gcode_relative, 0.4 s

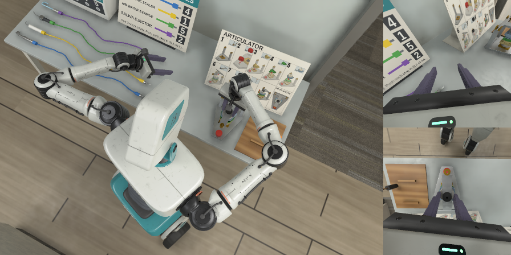R 474 18 139, 0 1 -100, -22 98 1, 40. L 416 385 127, 73 -22 -64, -29 -96 0, 68. Base. Camera -90 -255 1426, 28 24 -93, 74 -67 5

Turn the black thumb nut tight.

T1 G91 G1 X0.0 Y0.0 Z0.0 A0.0 B0.0 C0.3 S0.2
